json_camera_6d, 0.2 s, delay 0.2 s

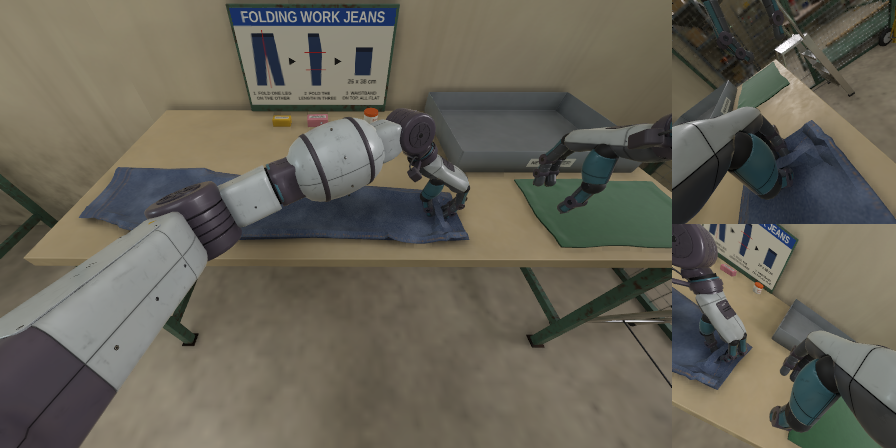R 441 -67 513, 0 65 76, 1 -76 65, 56, tips 21 20 153, 30 96 155, 6 97 155. L 270 -34 684, 2 66 75, -100 2 1, 18, tips 23 -43 151, 30 -79 153, 6 -84 153. Base. Head 0 49. Camera 1312, 0 -66 -75
{"right": {"position": [0.441, -0.067, 0.513], "rotation": [-1.000, -0.004, 0.007, 0.008, -0.760, 0.650], "gripper": 0.056, "thumb": [0.021, 0.020, 0.153], "index": [0.030, 0.096, 0.155], "middle": [0.006, 0.097, 0.155]}, "left": {"position": [0.270, -0.034, 0.684], "rotation": [0.005, 0.753, -0.658, -1.000, 0.016, 0.011], "gripper": 0.018, "thumb": [0.023, -0.043, 0.151], "index": [0.030, -0.079, 0.153], "middle": [0.006, -0.084, 0.153]}, "base": [0.000, 0.000, 0.000], "head": [0.001, 0.849]}

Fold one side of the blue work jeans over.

{"right": {"position": [0.441, -0.067, 0.514], "rotation": [-1.000, -0.004, 0.008, 0.008, -0.759, 0.651], "gripper": 0.056, "thumb": [0.021, 0.020, 0.153], "index": [0.030, 0.097, 0.155], "middle": [0.006, 0.097, 0.155]}, "left": {"position": [0.265, -0.031, 0.688], "rotation": [0.005, 0.751, -0.660, -1.000, 0.012, 0.006], "gripper": 0.029, "thumb": [0.021, -0.034, 0.153], "index": [0.030, -0.081, 0.155], "middle": [0.006, -0.082, 0.154]}, "base": [0.000, 0.000, 0.000], "head": [0.000, 0.849]}
